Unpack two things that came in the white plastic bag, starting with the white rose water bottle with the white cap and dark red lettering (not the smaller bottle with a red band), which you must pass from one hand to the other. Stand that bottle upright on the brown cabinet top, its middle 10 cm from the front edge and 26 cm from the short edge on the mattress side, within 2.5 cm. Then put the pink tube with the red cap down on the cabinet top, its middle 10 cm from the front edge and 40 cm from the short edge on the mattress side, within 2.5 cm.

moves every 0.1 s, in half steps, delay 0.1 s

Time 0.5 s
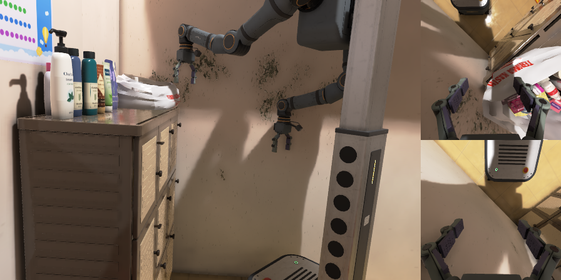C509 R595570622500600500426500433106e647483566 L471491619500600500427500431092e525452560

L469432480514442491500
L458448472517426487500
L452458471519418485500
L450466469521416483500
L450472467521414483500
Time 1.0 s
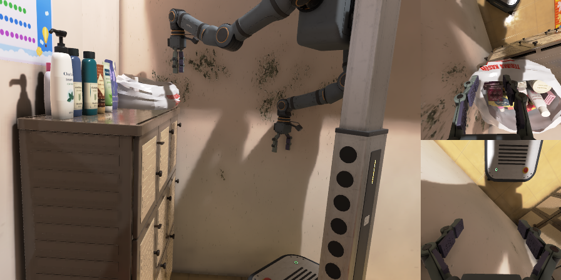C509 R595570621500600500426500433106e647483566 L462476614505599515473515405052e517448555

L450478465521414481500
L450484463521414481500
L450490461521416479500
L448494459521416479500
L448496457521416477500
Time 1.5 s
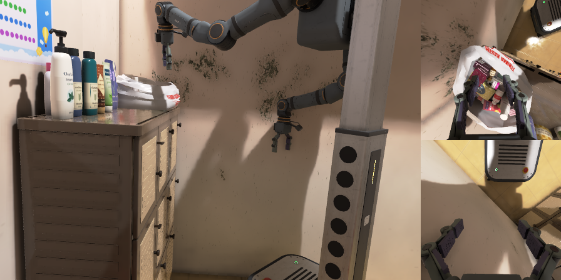C509 R595570621500600500426500433106e647483566 L450473606503594534542530414052e510448542

L448498457521416477500
L449498453521416477500
L451498451521416477500
L451498449523416475500
L451498449525418475500
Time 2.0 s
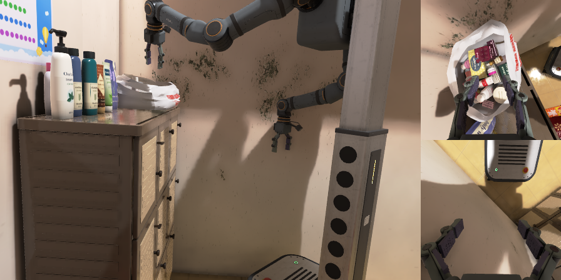C509 R595570621500600500426500433106e647483566 L437473595492587548590526466052e506451528

L453496449525420475500
L455494448525424475500
L461494454523432477500
L470492462519442481500
L480492471513458487500
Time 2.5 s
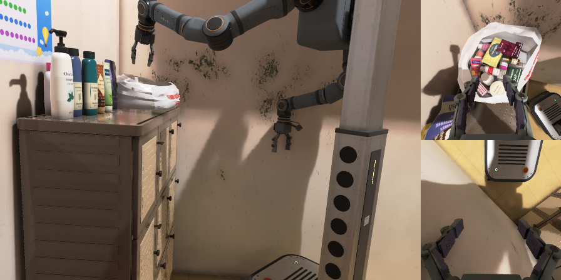C509 R595570621500600500426500433106e647483566 L426472583478581555596507528052e505452513

L489494483510472491500
L495496490506486496500
L500496496
L502496498500498500500
hold
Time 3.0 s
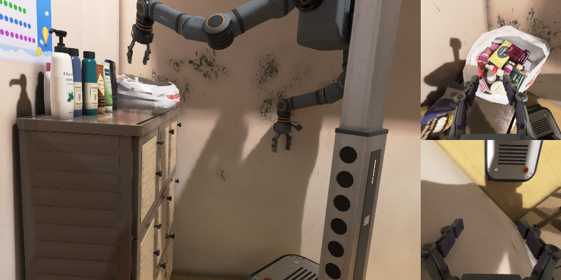C509 R595570621500600500426500433106e647483567 L423472580473579556590500545052e505452508

hold
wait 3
L508496500
hold
hold
hold
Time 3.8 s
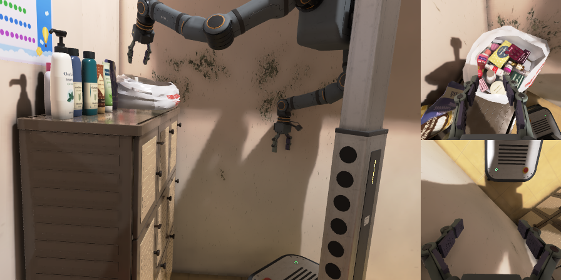C509 R595570621500600500426500433106e647483566 L424471580473579555589500545052e505452508

L500508504
L496524508
L491550519
L487568525
L486572529
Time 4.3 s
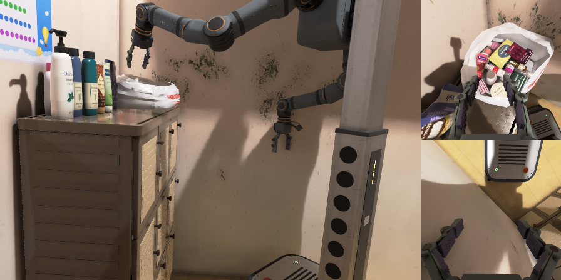C509 R595570621500600500426500433106e647483566 L422478582473579555589499545052e506453510

L487564527
L491550521
L497536514
L500518508
hold
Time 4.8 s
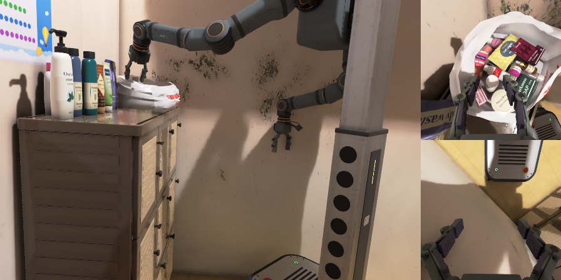C509 R595570621500600500426500433106e647483566 L419491587473579555590499545052e507454518

hold
L502496500500500500460
L502496500500500500460
L504496500500500500460
hold
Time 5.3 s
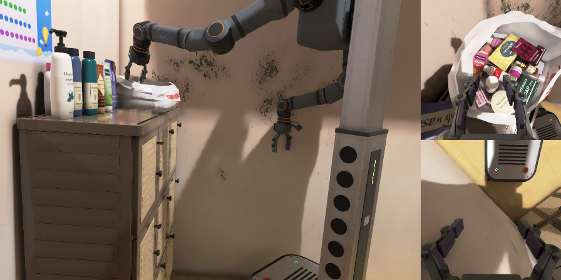C509 R595570621500600500426500433106e647483566 L419491588473579555589499545047e507454519

L504498498500500502460
L504498498500500502470
hold
L502498500
hold
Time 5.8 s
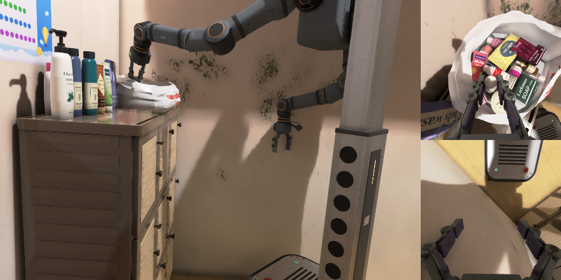C509 R595570621500600500426500433106e647483566 L419491588472579555589500545023e507455519

hold
hold
L504498500500500500500
L504494500
L504482500
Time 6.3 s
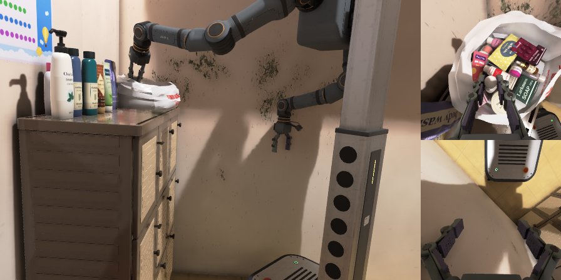C509 R595570621500600500426500433106e647483566 L419491588472579555589500545023e507454519

L502464500
L502432500
L504402500
L506378500
L508368500
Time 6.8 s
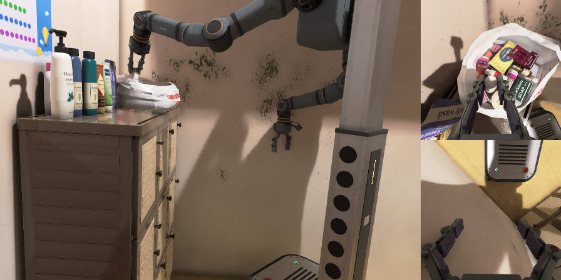C509 R595570621500600500426500433106e647483566 L419479588472579555589500545023e505452519

L518366505502506496500
L537374510502512494500
L577398518503526488500
L615426524503540482500
L643458522501550480500
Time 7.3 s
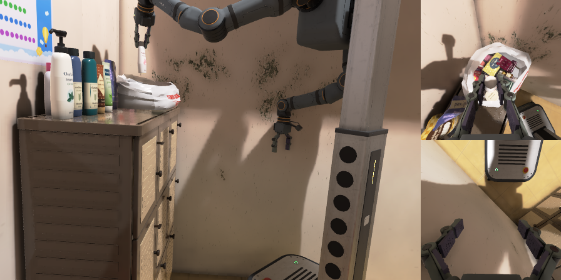C509 R595570621500600500426500433106e647483566 L425454589479579557592497539023e501444520

L653484516497558480500
L655514505493562484500
L650538500491562484500
L642562496491560486500
L632580495493558488500
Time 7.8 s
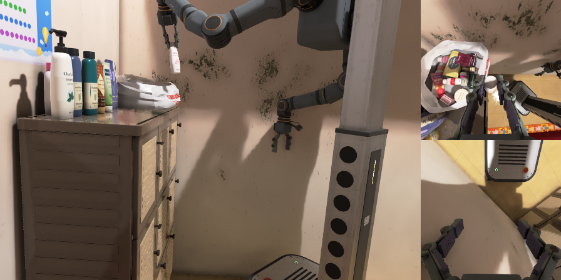C509 R595570621500600500426500433106e647483566 L461453592517582555598484493023e504449518

L622594495497554488500
L612604494499548490500
L604610494503542490500
L598614495505536490500
L594618495507530490500
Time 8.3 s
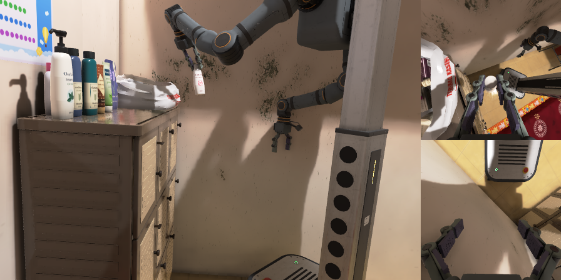C509 R595570621500600500426500433106e647483566 L485474592540581543589478459023e514463515

L592620495507526490500
L590620495510520491500
R502500498500502500460 L588620493512516493500
R504502494496506502460 L588620489512512495500
R507506486492512504460 L585618487512510495500
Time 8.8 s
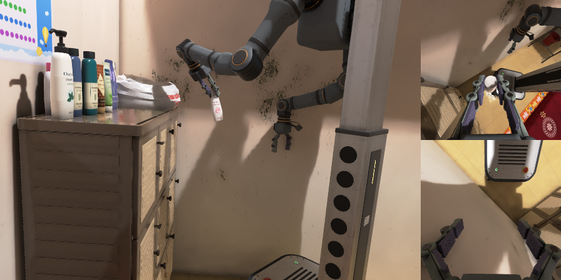C509 R595570621500600500426500433105e647483566 L507505591555574540576476440023e530476510

R513510473486524507460 L585618485510506497500
R516516461478538509465 L587618483510504497500
R521522447469554512500 L589616479510502499500
R525526437461564514500 L589614475510500501500
R526526428457572514500 L591612473508498504500
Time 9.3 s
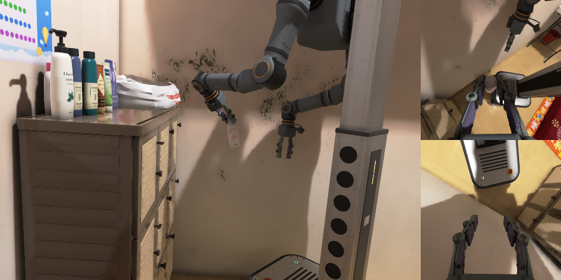C509 R598574613492598485411486458055e652484568 L527533587558569544573480435023e548483505

R526522424453576513500 L592610469506496506500
R526518422451578511500 L592608467504496506500
R524512425448578509500 L594606463504496508500
R524508425448578507500 L596602461503494510500
R522504429448578505500 L600598458503494510500
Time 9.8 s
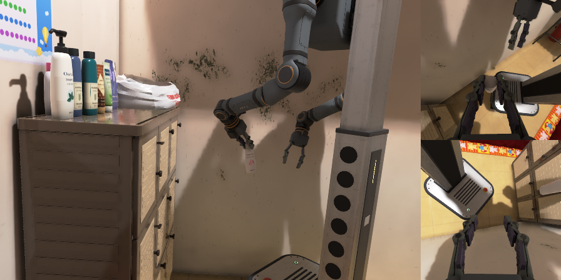C509 R603578596467586462406475524055e665482569 L549560580554569549575486436023e567485500

R522500431450576503500 L602594456501494512500
R521496437452570503500 L606592456501492514500
R517494447460560502500 L610588456499490516500
R514494457468548500500 L610582458497490516500
R512496469478534499500 L602572464495490514500
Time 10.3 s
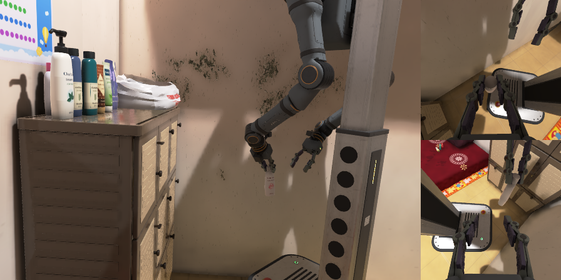C509 R607578582444571458433491573055e675478565 L570580571545573552580494440023e584483498

R507498482486522501500 L589560471495490512500
R502498492492510500500 L565542480495492510500
L543526488494494506500
L520510495
R500500500
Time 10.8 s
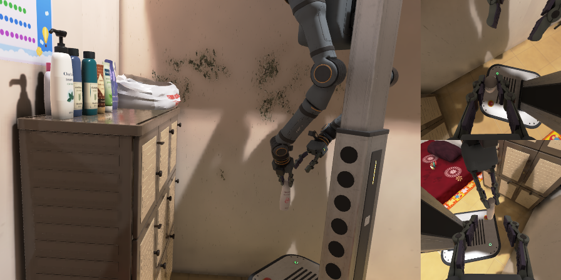C509 R609578578437567460446500584055e677476563 L590593565533579552584500446023e595480500

L500498498500500500500
L500498500
hold
hold
hold
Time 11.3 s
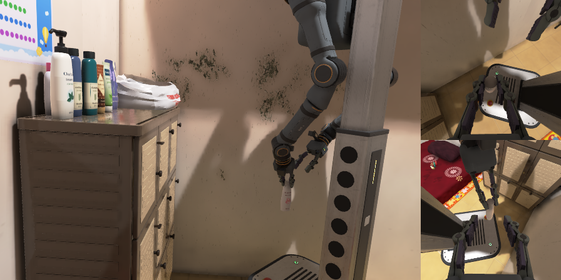C509 R609578578437567460446500584055e677476563 L590593565533579552584500447023e596480500

L498500500
L496500500
hold
L496500500
hold
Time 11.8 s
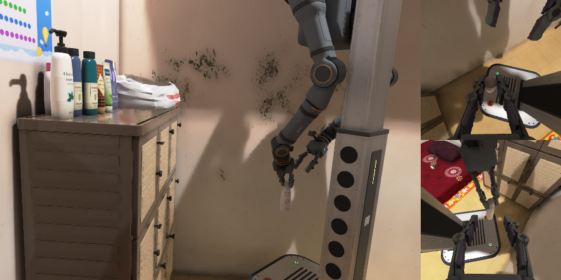C509 R609578578437567460446500584055e677476563 L590594565533579552584500447023e595480500

hold
hold
R500500500 L500500498
R500506500e500506498 L500506498e502506498
R500514500e500516498 L500514500e502516498
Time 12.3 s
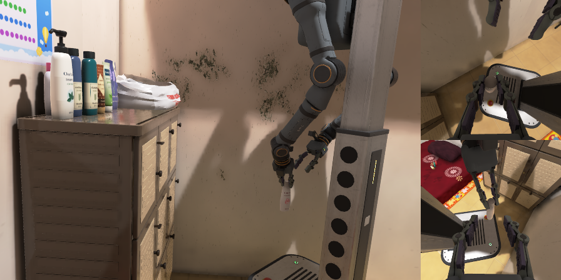C509 R609578578437567460446500584055e677476563 L590594565533579552584500446023e595480501

R500526500e502526498 L500524500e502526498
R500534500e502534498 L500534500e502536500
R500544500e500544500 L500544500e500544500
R500552500e498550500 L500552500e496550502
R500560500e494554504 L500558500e492554506
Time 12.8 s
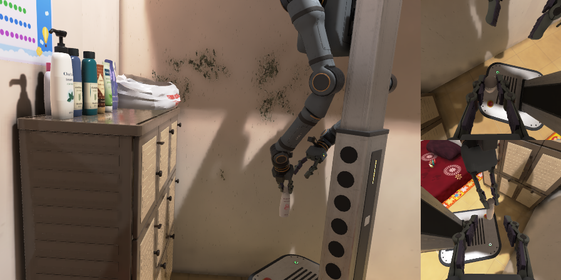C509 R609586578437567460446500584055e677483563 L590602565533579552584500446023e595487501

R498558500e494552504 L500558500e492552504
R498552500e498550500 L498552500e496550502
R500546500e502548498 L500546498e502548498
R500546498e502548498 L500546498e502548498
R500548498e500548498 L500548498e500548498
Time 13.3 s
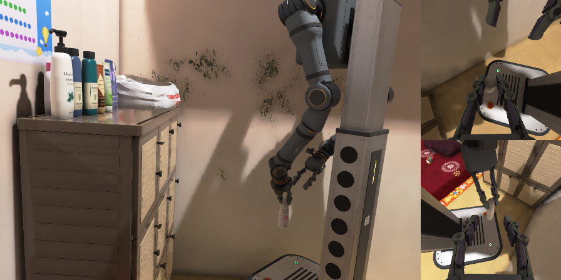C509 R609599578437567460446500584055e676495564 L590615565533579552584500446023e594499502

R500550500e498550500 L500550500e498550500
R500548500e502548500 L498546500e502548498
R500548500e500548500 L500548500e500548498
R500546500e502546498 L500546500e502548498
R500548500e500548500 L500548498e500548500
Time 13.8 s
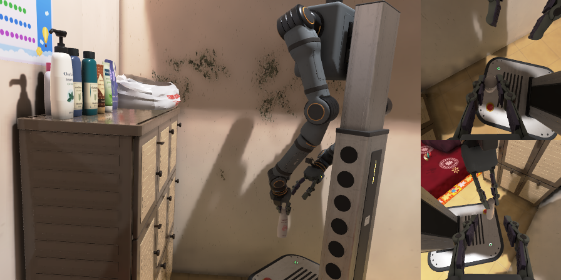C509 R609610578437567460446500584055e676506564 L590626565533579552584500446023e594510501

R500546500e500548498 L500546500e502548498
R500548500e500548500 L500548498e500548500
R500546500e500548498 L500546500e502548498
R500548500e500548500 L500548500e500548498
R500548500e500548498 L500548500e500548500
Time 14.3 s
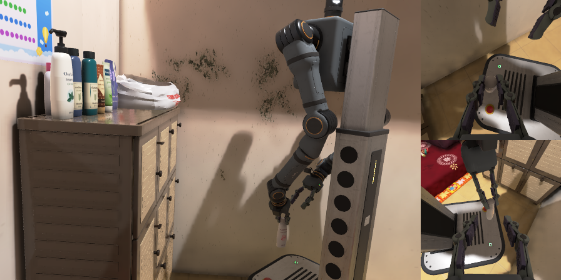C509 R609620578437567460446500584055e676518564 L590636565533579552584500447023e594522502

R500550500e500548500 L500548500e500548500
R500548500e500548498 L498546500e500548498
R500546500e502548498 L500546500e502548498
R500546500e502548498 L500546498e502548498
R500546500e500548498 L500546498e502548498
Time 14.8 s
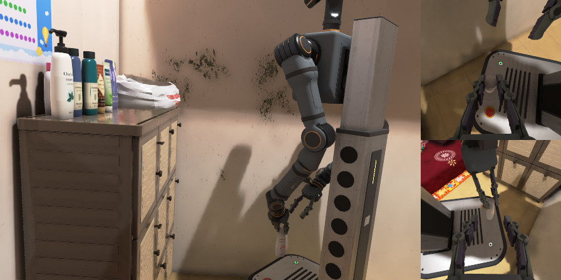C509 R609633578437567460446500584055e676529564 L590649565533579552584500446023e594533502

R500548500e500548498 L500546500e500548498
R500548500e500548498 L500548500e500548500
R500548500e500548498 L500548500e500548500
R500544500e502546496 L500544500e504546496
R500536500e508544492 L500534500e510544491
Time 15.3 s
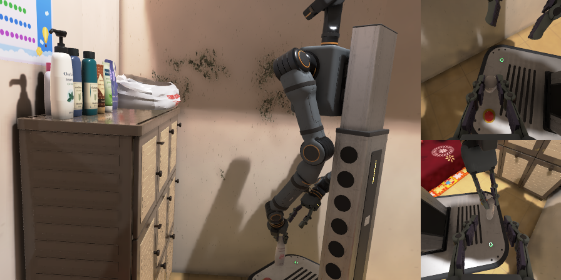C509 R609643578437567460446500584055e676540564 L590659565533579552584500446023e594544501

R500526498e506532494 L500524500e510532491
R500514500e504518496 L500514500e504520496
R500506498
hold
hold
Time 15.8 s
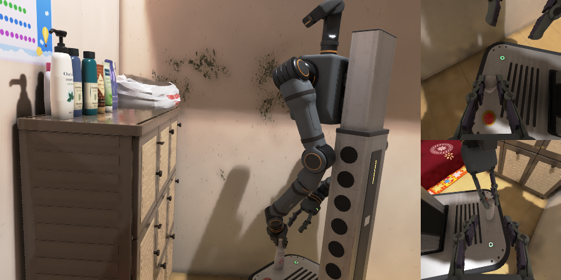C509 R609649578437567460446500584055e677547563 L590665565533579552584500447023e595551500

hold
L500506500
L500512498
L498516498
L498514500
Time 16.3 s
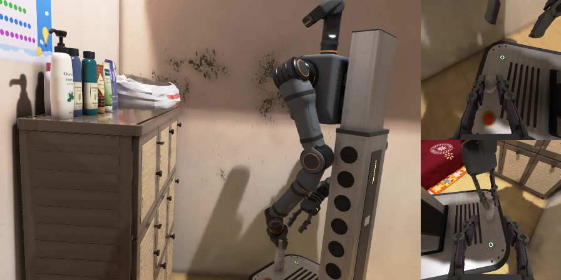C509 R609649578437567460446500584055e677547563 L590666565533579552584500446023e594551501

R500500500
L500504500500500500529
hold
hold
hold
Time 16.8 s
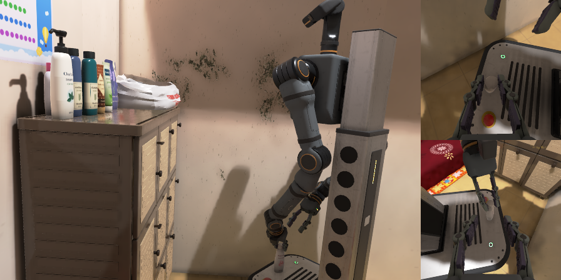C509 R609649578437567460446500584055e677547563 L590668565533579552585500447035e592552502

hold
hold
hold
hold
L496486492
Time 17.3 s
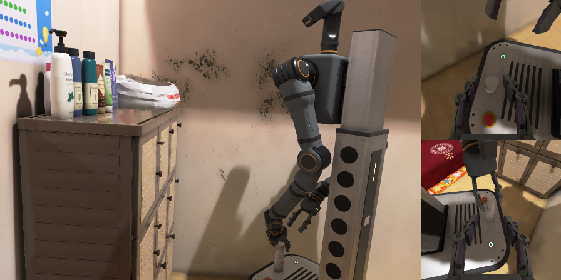C509 R609649578437567460446500584055e677547563 L590668565533579552584500447052e592552502

R498500500 L491472484
R492506494 L482444473502504498500
R483516489 L476426467506508492513
R467532476 L475426483513522477500
R452544469 L476438507524534463500
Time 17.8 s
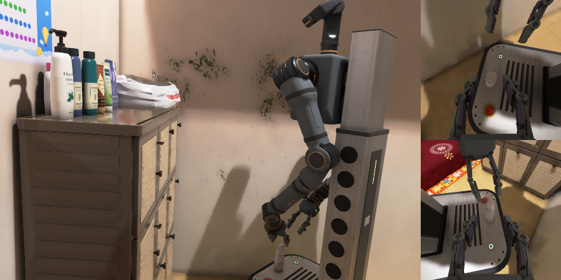C509 R608650577437567460446500584055e675548563 L587659561535578552583499445052e596549494

R442552461 L460436532537544450500
R442554463 L440422539547546447500
R450550467 L422410538549538453500
R461544474 L422412530544528462500
R471534480 L437430520533516474500
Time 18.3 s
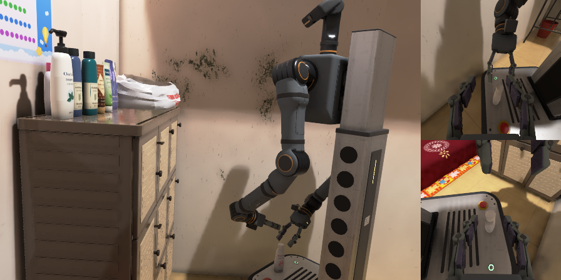C509 R594663568437566459446500584055e660553566 L575641567575541552559495420065e573556499

R479526485502500500460 L459452512523510483500
R490514493502500500460 L480474505
R496506496500500498460
R500500500500500498460
R502500500500500500465 L500498500
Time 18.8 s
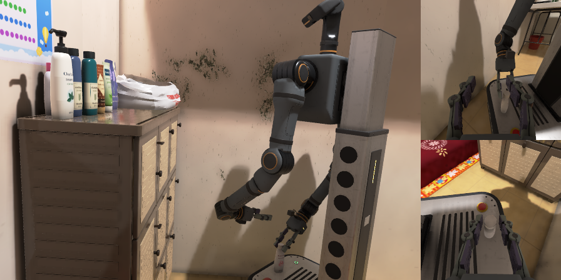C509 R591668566437567460446500584028e653555570 L567633569581526552554500416065e562557505

hold
hold
hold
hold
hold
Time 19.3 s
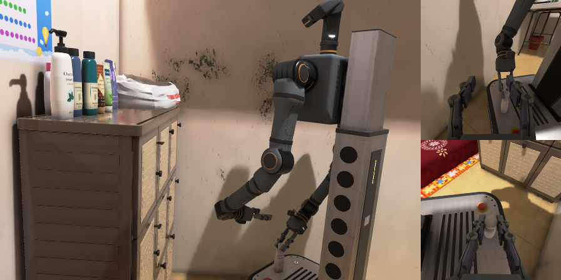C509 R591668566437566460446500584023e653555570 L567633569582526552554500416065e562557505

hold
hold
hold
R502486502
R504472504
R504446508500498500500 L504498500
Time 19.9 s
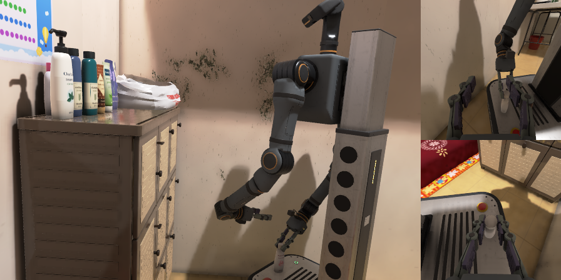C509 R591667566437567460446500584023e653555570 L567633569582526552554500416065e562557505

R505422512500496500500
R499400524500492502500
R492386533500486502500
R482378543498480502500 L500500500
R477376547498476502500
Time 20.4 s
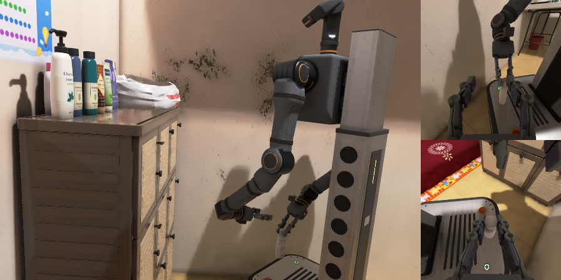C509 R591649570440568458442500582023e664549557 L568632569582526552554500416065e562557505

R476386545498476502500
R480400539498478502500
R485426527498484502500
R491452519498488502500
R494476508
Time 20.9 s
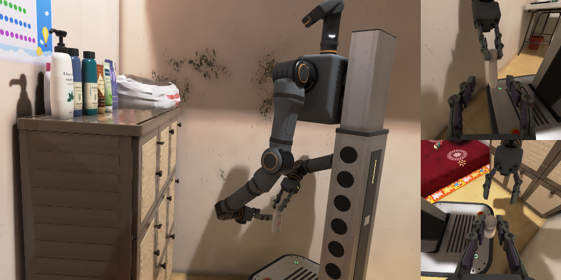C509 R587625580448568448429500571023e665548556 L567633569582526552554500416065e562557505

R498490504
hold
hold
hold
R502492500e500494500 L500492500e500494498
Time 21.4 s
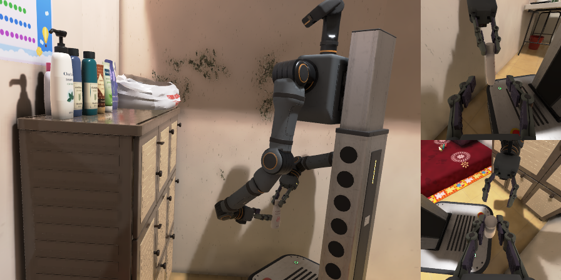C509 R586622581449567446427500569023e664549557 L567633569582526552554500416065e562557505

R502480500e500482500 L500480500e500482498
R502464500e500466500 L500466498e500466500
R500452500e500456498 L502452498e502456498
R500442500e500450496 L502442500e506450492
R500440498e500450496 L502440500e506450492
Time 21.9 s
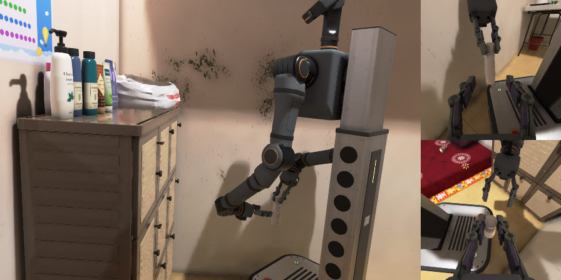C509 R586616581449567446427500569023e665544557 L567627569582526552554500416065e562552505

R502442498e500450496 L500442500e504450494
R502448500e500452500 L502448498e502452498
R500452500e500454502 L500454500e498452502
R500454500e498454502 L502454500e498452502
R500452500e498452500 L500452500e498452502
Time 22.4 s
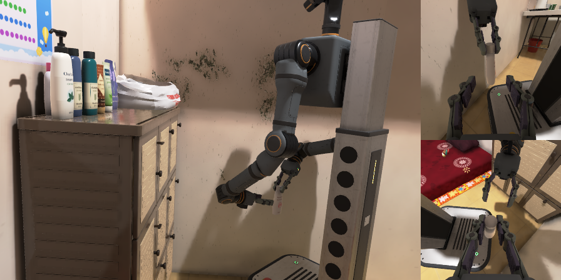C509 R586604581449567446427500569023e665532557 L567614569582526552554500416065e563540504

R502452500e500452500 L502450500e500452500
R502452500e500452500 L502452500e498452500
R502452500e500452500 L502452500e500452500
R502452500e500452500 L500452500e498452502
R502450500e500452500 L500450500e500452500
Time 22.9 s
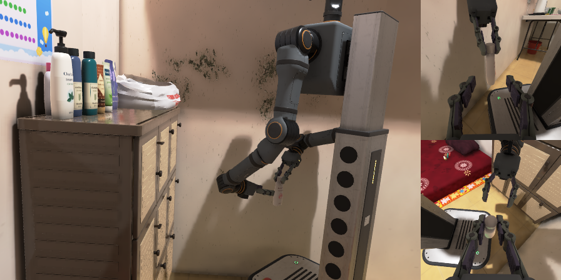C509 R586593581449567446427500569023e665521557 L567603569581526552554500416065e563529504

R500450500e500452500 L500452498e500452500
R500456500e498454502 L502458498e496452506
R500470500e498460506 L502470498e493458512
R502484500
R502494500
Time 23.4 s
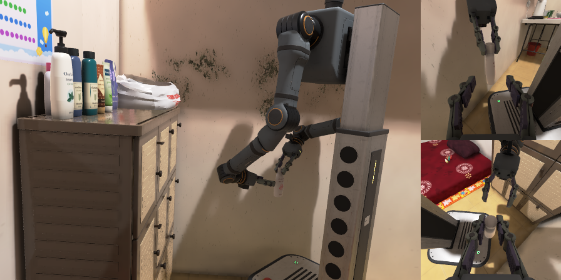C509 R586583581449567446427500569023e664511557 L567594569581526552554500416065e562518505

hold
hold
hold
L510500507
L525506515
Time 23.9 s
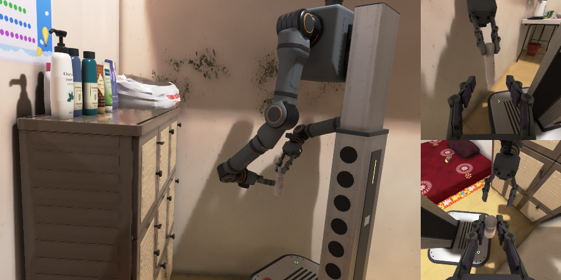C509 R586582581449567446427500569023e664510557 L567593569582526552554500416065e562517505

L550514529
L566520540
L573520546
L568518542
L554514533
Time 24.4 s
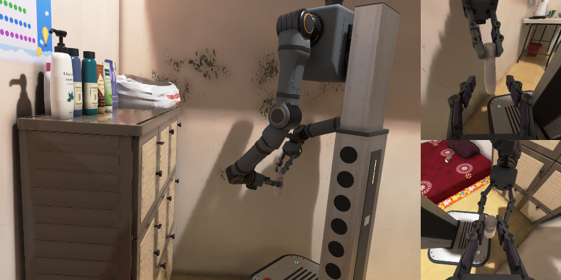C509 R586582581449567446427500569023e664510557 L577596575582525552554500416065e567518511

L537512522
L519506513
hold
hold
L500498498500500500460
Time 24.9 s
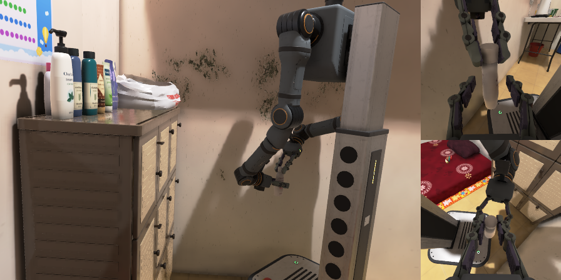C509 R586582581449567446427500569023e664510557 L586599581582526552554500416065e569518516

L502498498500500500460
L500498498500500500460
hold
L500498500500500500460
L502498500500500500460
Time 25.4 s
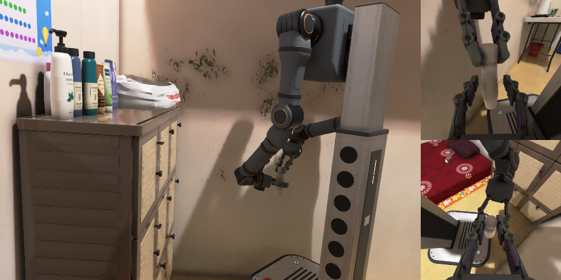C509 R586582581449567446427500569023e664510557 L586599581582526552554500416048e570518516

L502498500500500500466
hold
hold
hold
R500500500500500500532
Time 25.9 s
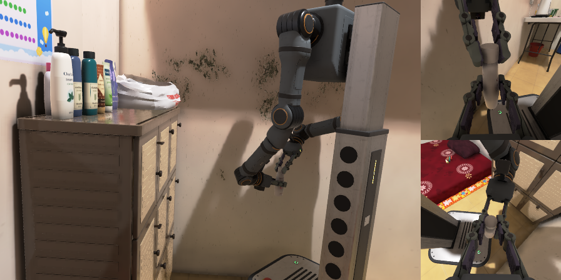C509 R586582581449567446427500569023e664510557 L586599581582526552554499416030e570518516

hold
hold
hold
R502498498
hold
